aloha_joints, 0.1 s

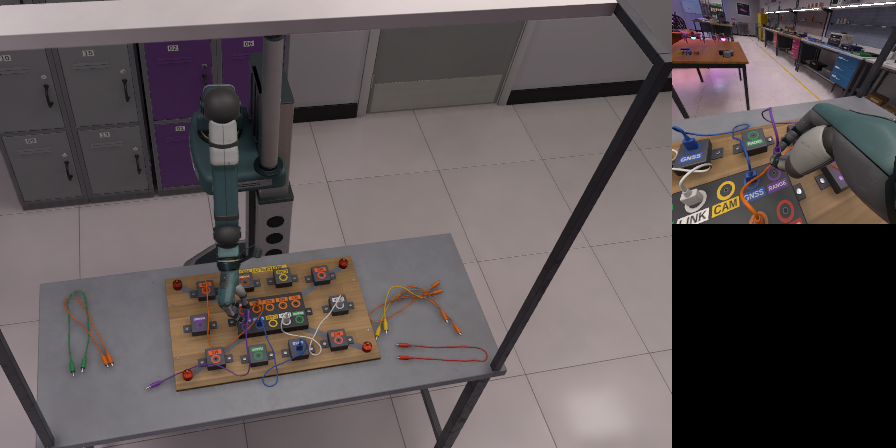R joints -84 43 117 -27 48, 82 580 103, -41 36 -84, 67 74 -1, 1, tips 15 36 123, 16 58 125, 7 45 63. Torso joints 744. Base. Camera 264 1654 1846, -23 -60 -77, -97 24 10
[-1.472, 0.748, 2.043, -0.477, 0.841, 0.01, 0.015, 0.036, 0.123, 0.016, 0.058, 0.125, 0.007, 0.045, 0.063, 0.744, 0.000, 0.000, 0.000]

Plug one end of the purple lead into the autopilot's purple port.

[-1.467, 0.783, 2.019, -0.481, 0.900, 0.00, 0.016, 0.046, 0.120, 0.018, 0.048, 0.121, 0.007, 0.045, 0.063, 0.744, 0.000, 0.000, 0.000]
